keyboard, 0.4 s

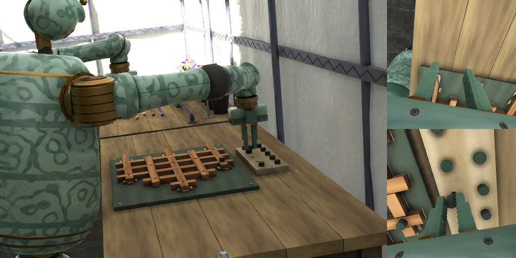R 127 469 1736, 0 100 1, 99 0 16, 15. L -275 358 1991, 0 100 0, 99 0 15, 37. Base. Camera 515, -2 23 97, 99 10 0

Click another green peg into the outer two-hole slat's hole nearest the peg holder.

R> a63 r21 w49 x15
